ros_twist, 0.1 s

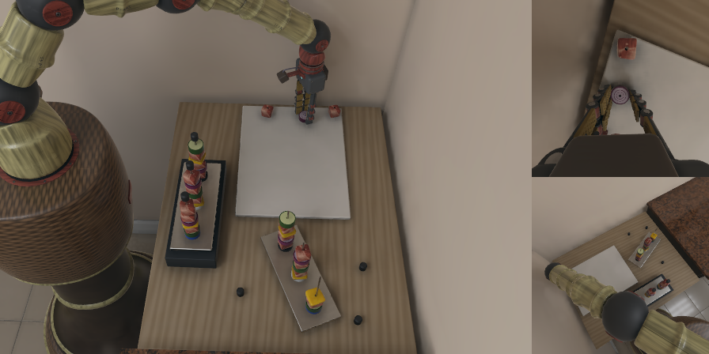R 706 233 36, 0 0 -100, 23 -97 0, 36. Base. Camera 439 -770 1138, 9 58 -81, 99 -13 1

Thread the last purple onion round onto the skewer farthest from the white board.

twist: {linear: {x: -0.012, y: -0.079, z: 0.091}, angular: {x: 0.00, y: 0.00, z: 0.00}}
gripper: {position: 0.034}
cmd_vel: {linear: {x: 0.000, y: 0.000}, angular: {z: 0.00}}
